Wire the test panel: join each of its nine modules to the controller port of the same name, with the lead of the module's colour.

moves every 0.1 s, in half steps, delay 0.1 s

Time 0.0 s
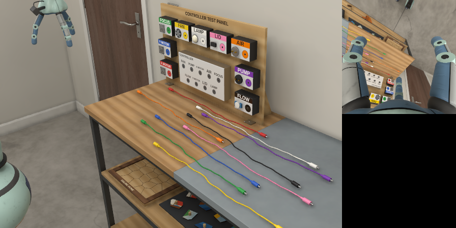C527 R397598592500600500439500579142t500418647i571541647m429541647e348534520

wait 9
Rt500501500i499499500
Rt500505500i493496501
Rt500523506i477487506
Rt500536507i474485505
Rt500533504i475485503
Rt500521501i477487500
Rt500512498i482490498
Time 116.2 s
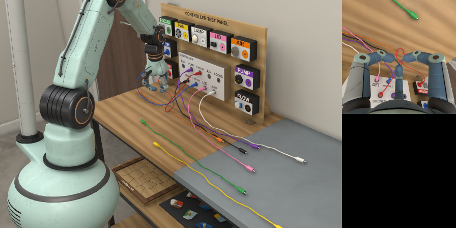C527 R477674642503599514452489587023t500481633i517510633m484510632e446556572

R421530465482436498500
R443532474485454500500
R467534485492474500500
R487522494496488501500
hold
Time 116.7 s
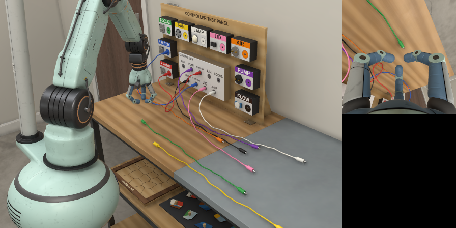C527 R459682634500600501417500555023t500481633i517510633m484510632e441557575

R500500500500500500500
hold
hold
R503522497
R505546491
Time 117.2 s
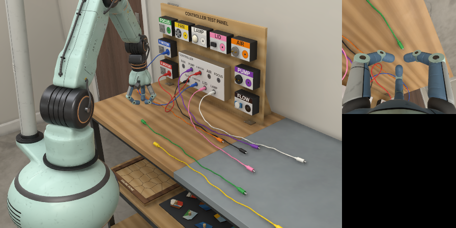C527 R459683633500600501416500554023t500481633i517510633m484510632e441557576

R508570488
R508582488
R505576491
R501560496
R501540498
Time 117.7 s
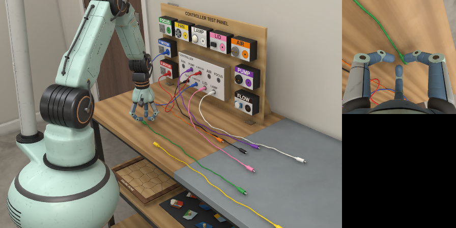C527 R460702631500600500416500554023t500481633i517510633m484510632e445566584

R500526500
R500516500
R500508500
hold
hold
Rt500504500i496498500m504498500
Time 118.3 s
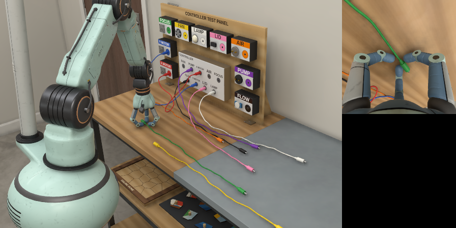C527 R460707631500600501416500554022t500481632i517510632m484510632e447571587

hold
Rt500504500i496498500m504497500
Rt500504500i496498500m504497500
Ri501500500m499500500
Rt500504500m499501500
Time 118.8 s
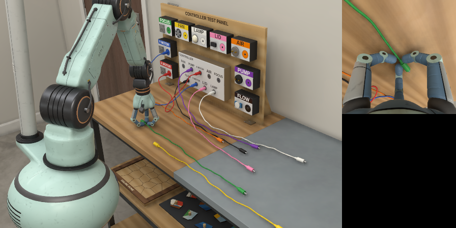C527 R460707631500600501416500554013t500486632i513508632m487507632e447571587

Rt500504500i501501500
Rt500504501
Rt500504501
Rt500504501
Rt500504500
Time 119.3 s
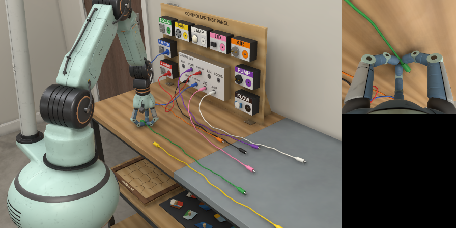C527 R461707631500600501416500554010t500492632i514508632m487508632e447571587

Rt500504500
Rt500505500
Rt500500501m501500500
Rt500506495i490494494m510494494
Rt500513489i481488485m519489485
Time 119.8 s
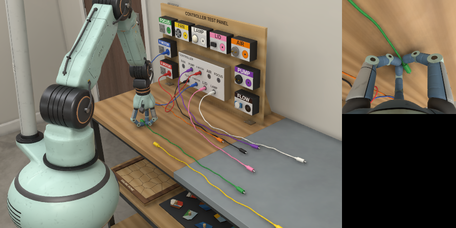C527 R461707631500600501416500554007t500497632i514509632m487508632e447571587

Rt500517484i476485478m523487479
Rt500515487i480487482m518489483
Rt500512491i485489487m514491488
Rt500511492i487492490m514491489
hold
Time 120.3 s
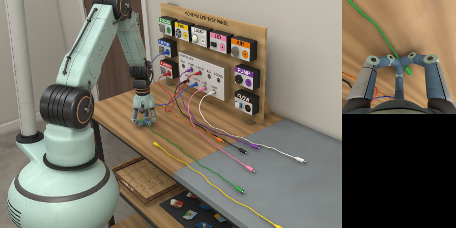C527 R460708631500600501416500554000t500500630i508505629m492506630e447571587

hold
hold
R500482500i486491488m515490488
R502462501500502500500
R521446500502516501500t500512491
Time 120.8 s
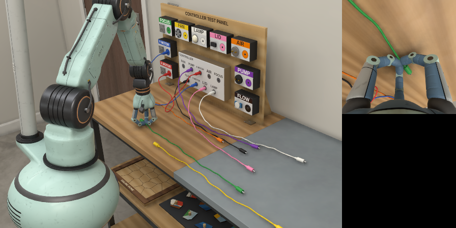C527 R460707631500600500416500554000t500500631i509505630m492506630e446570586

R546436502506532502500
R572438504510550503500i485491488
R589450505511564504500m515490487
R599458506514570502500t500513489i484490486m516490485
R601460504515572500500t500515488i482489484m518488483
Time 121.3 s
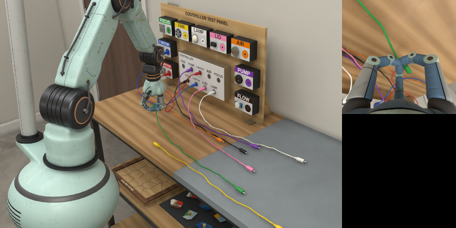C527 R472692631500600506435495576000t500500631i509505630m492506631e450562577

R603458505515574498500t500516486i480488481m520487480
R603458507514576496500t500517485i479487480m521487479
R603460507513574493500
R600462508513572492500m521486479
R597468511511566491500
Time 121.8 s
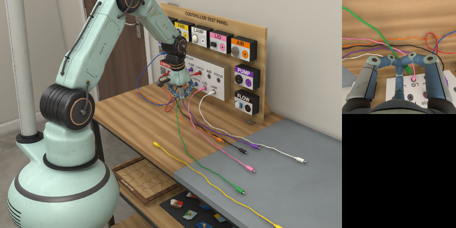C527 R500681633509598517499483599000t500501631i508506630m492506631e457561570

R589476515509556490500
R569492521506534494500
R543504522503514497500
R521506513t500516486i480488482m520487481
Rt500512490i484490487m516489486
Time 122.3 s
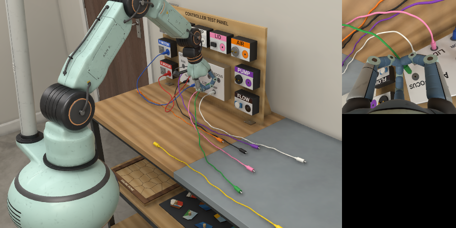C527 R524675638523596517542474587000t500501631i508506630m492506631e463566572

R500500500i485490487
hold
hold
R505492510496502505500
R509486518493502508500
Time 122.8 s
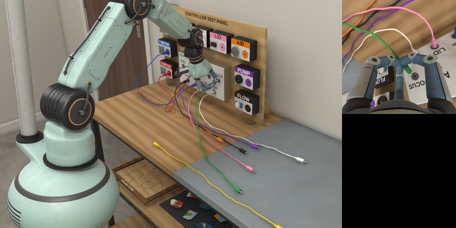C527 R525675638523596517543474587000t500500631i509506631m492506631e463567573

R508488515494500506500
R506494508496500505500
R509498505
R513504506
R511506505
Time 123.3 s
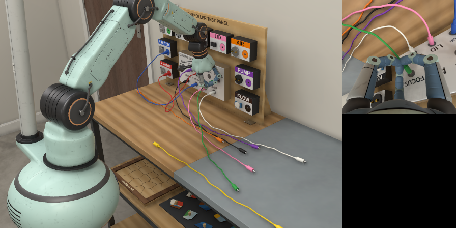C527 R527673641519597513545480587000t500500631i509506631m492506631e465571575

R510504503
R510502503
R509502505
R506502506
R505500504m516490486
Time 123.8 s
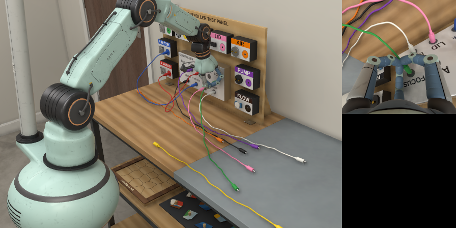C527 R530674642519597513545480587000t500500631i509506631m492506631e467574576

R507496504506506495500t500513489i483490486m517489485
R510492503511510491500t500515487i481489483m519488482
R511492504514514488500t500517485i479488480m521487479
R513492506517516486500t500518484i478488479m521486478
R512494508514512488500
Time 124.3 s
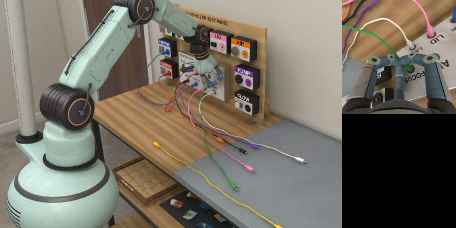C527 R532673643527594519549470581000t500500631i509505631m493505631e466571575

R512498508508506494500i478487479m520488478
R512498508
R512498508503502499500
hold
hold
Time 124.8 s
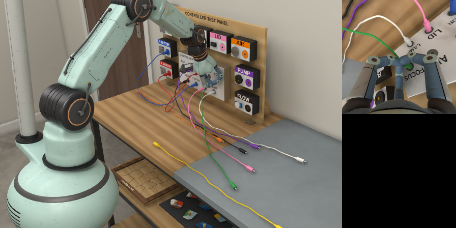C527 R532673644531592523551464578000t500500631i509504630m493504631e464569574

R510500503i478489480m521488478
R506500502t500510490i484492486m515491485
R506500502t500494498i496500497m502499496
R504500501t500483501i506506502m492504501
R501498498t500482501i508508502m492506501
R497494495t500483502i508508503m493505502
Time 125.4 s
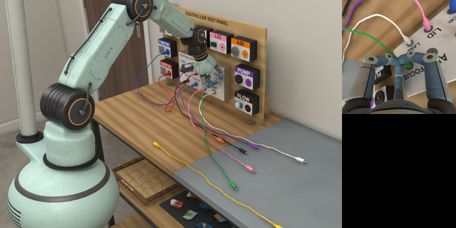C527 R533672644532592523551463577000t500496631i511501630m491504630e464569574

R492490493i504506501
R483484488t500499501i500502501
R469470478t500503500i498500500
R456460467
R444454459
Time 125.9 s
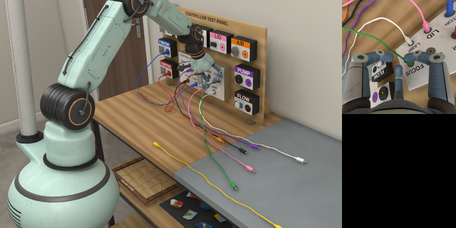C527 R529668641532592523551463577024t500479633i517510633m484509632e461564571

R437456455
R432456449
R430458449497500501500
R440466456
R457478470
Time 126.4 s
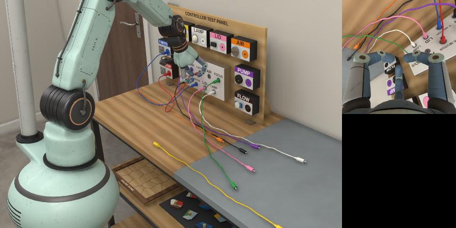C527 R511656628532592523551463577022t500481632i517510633m484509632e448548557

R478488485
hold
hold
hold
hold
